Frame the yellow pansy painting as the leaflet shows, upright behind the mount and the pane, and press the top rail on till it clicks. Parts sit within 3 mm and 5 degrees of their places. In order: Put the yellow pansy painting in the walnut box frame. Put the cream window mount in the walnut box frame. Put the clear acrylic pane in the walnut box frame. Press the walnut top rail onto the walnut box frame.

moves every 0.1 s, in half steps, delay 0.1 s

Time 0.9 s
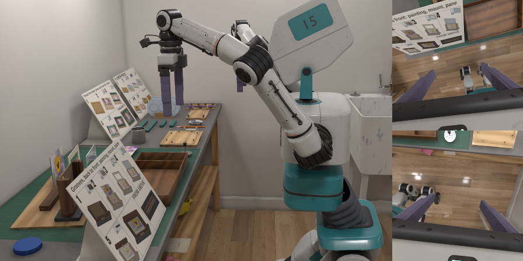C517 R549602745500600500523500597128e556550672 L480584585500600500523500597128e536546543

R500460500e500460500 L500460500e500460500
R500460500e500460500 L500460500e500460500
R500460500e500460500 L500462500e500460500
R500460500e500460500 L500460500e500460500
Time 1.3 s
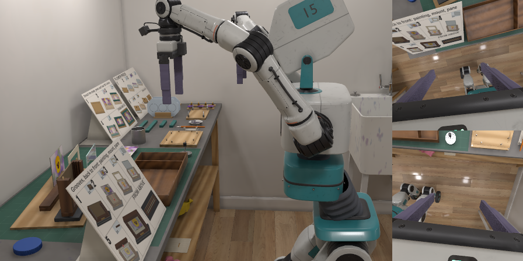C517 R549593745500600500523500597128e556541672 L480575585500600500523500597128e535537543

R500460500e500460500 L500458500e500460500
R500462500e500460500 L500462500e500460500
R500462500e500460500 L500464500e500460498
R500466500e498460499 L500464500e501460496
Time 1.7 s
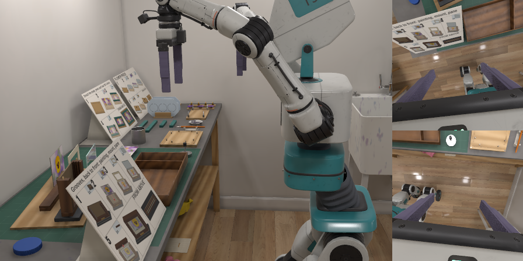C517 R549584745500600500523500597128e556532672 L480567585500600500523500597128e535528543

R500474500e497464497 L500472500e501460494
R500488500e498478499 Le501476496
hold
hold
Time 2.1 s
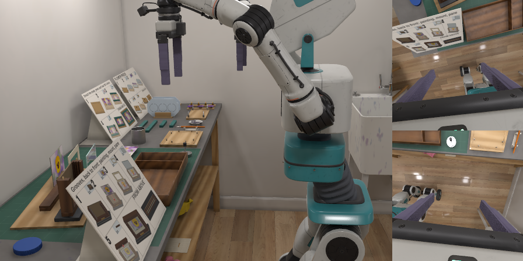C517 R549581745500600500523500597128e556528672 L480563585500600500523500597128e536523542

hold
hold
hold
R500498500 L500498500 B505500504
B515500513
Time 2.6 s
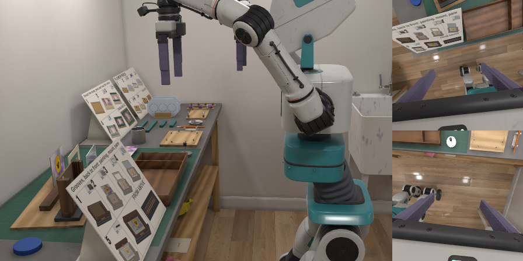C517 R548581745500600500523500597128e555528672 L480563585500600500523500597128e535523542

B528501524
R492502500 B541501534
B551502543
L498502498 B558502549
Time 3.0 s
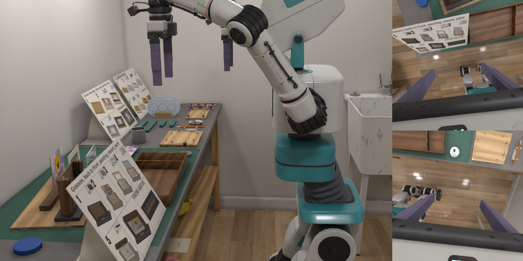C517 R524581743500600500514500599128e533528670 L469563577500600500514500599128e526523539

R498500498 B561503551
B561503551
L500500498 B558503549
B552502545
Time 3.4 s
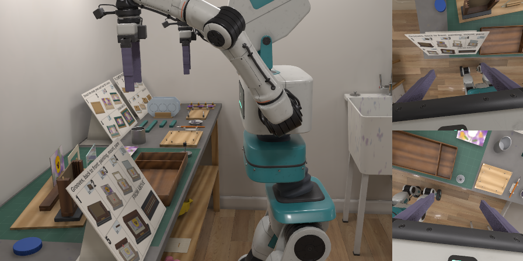C517 R477581733500600500499500600128e498528662 L449563560500600500499500600128e512523531

L502498500 B543502537
B532501527
L504498502 B519500516
R506498503 L504498504 B506500507
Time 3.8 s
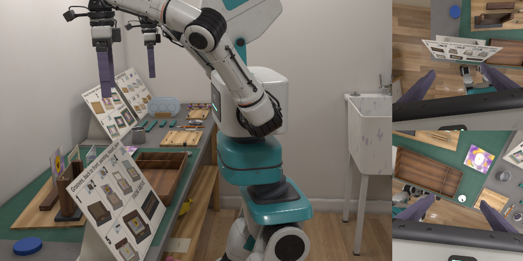C517 R447581722501600500489500599128e479528655 L437563547500600500489500599128e504523526

B499500507
B498500515
B500500526
L497502496 B501500536
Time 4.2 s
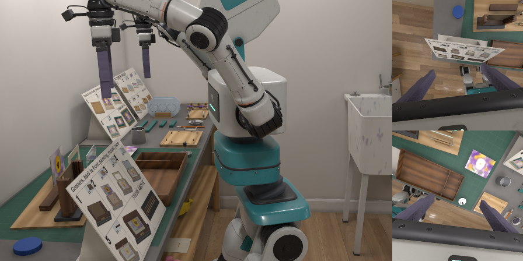C517 R444581718500600500485500599128e477528652 L440563544500600500485500599128e508523524

B501500545
R500500498 B501500552
L502498498 B500500559
R499500498 B500500566
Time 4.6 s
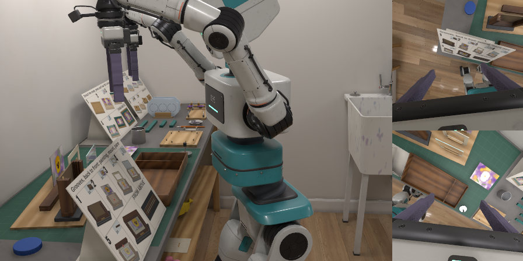C517 R429581702500600500471500596128e472528640 L450563529500600500471500596128e522523519

L503500499 B500500571
B500500575
B500500578
B500500579
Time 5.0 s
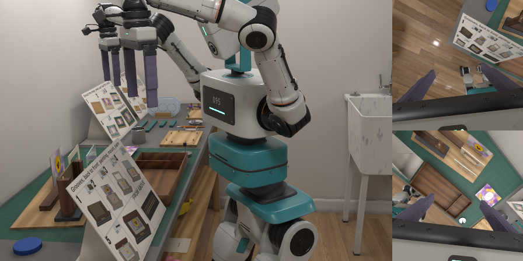C517 R412581674500600500451500587128e467528623 L471563509500600500451500587128e544523516

B500500580
B500500579
B500500576
B500500573
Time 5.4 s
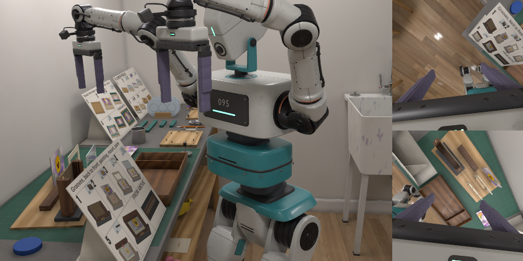C517 R401581640500600500431500573128e467528603 L498563494500600500431500573128e567523518

B500500568
B500500563
B500500556
B500500548
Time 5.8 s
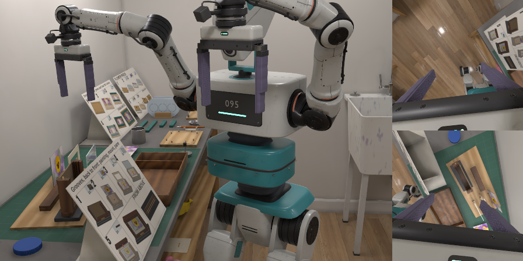C517 R398581609500600500418500557128e470528588 L523563486500600500418500557128e585523523

L498500501 B500500539
R498500501 B500500530
B500500521
R499500503 L498500501 B500500511
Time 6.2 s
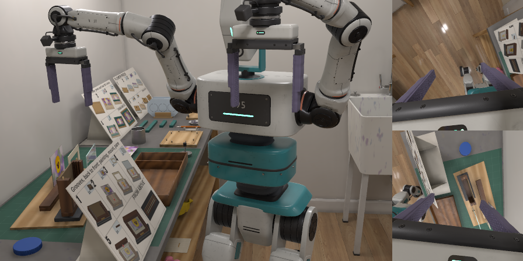C517 R400581593500600500412500548128e472528580 L536563485500600500412500548128e593523527

L497500499
R499500503
L498500501
hold
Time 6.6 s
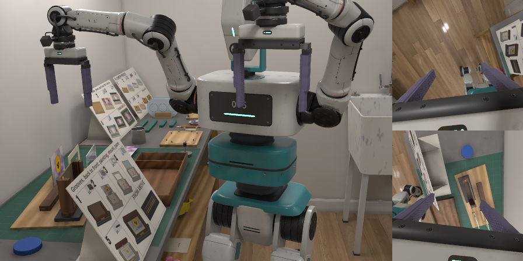C517 R400581592500600500412500547128e473528580 L537563484500600500412500547128e593523528

R500500500
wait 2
E493501
E474502
E446504
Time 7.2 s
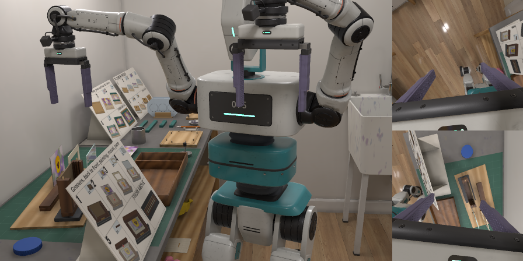C517 R400581592500600500412500547128e473528580 L537563485500600500412500547128e593523528

E414507
E385509
E362511
E349512
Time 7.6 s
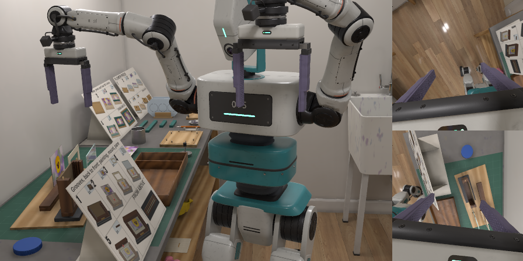C517 R400581592500600500412500547128e473528580 L537563485500600500412500547128e593523528

E346513
E353512
E370511
E395509
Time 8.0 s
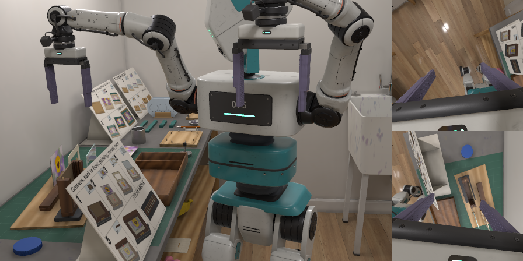C517 R400581592500600500412500547128e473528580 L537563485500600500412500547128e593523528

E427506
hold
hold
hold
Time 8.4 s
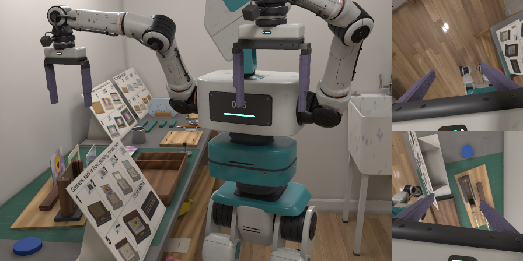C517 R400581592500600500412500547128e473528580 L537563485500600500412500547128e593523528

hold
hold
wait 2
R488512523500496500460
R475528548500492500460
